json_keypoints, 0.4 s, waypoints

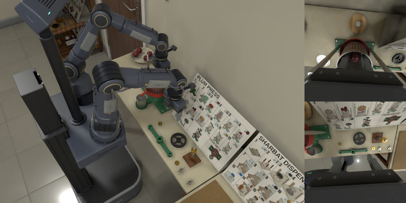R 359 -306 242, 0 0 -100, -1 -100 0, 74. L 478 -16 190, 0 0 -100, -1 -100 0, 38. Base. Camera -111 -887 1236, 33 54 -78, 85 -53 -1
{"right": {"points": [359.1, -305.7, 361.8, 359.4, -258.6, 241.8, 358.7, -352.9, 241.8]}, "left": {"points": [478.1, -15.7, 309.8, 477.7, -45.1, 189.9, 478.4, 12.7, 189.7]}, "base": [0.0, 0.0, 0.000]}

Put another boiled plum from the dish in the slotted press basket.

{"right": {"points": [358.8, -305.6, 361.7, 358.7, -258.3, 241.7, 358.7, -352.7, 241.6]}, "left": {"points": [477.7, -15.7, 261.8, 477.6, -44.6, 141.9, 478.5, 12.2, 141.7]}, "base": [0.1, -0.3, -0.001]}
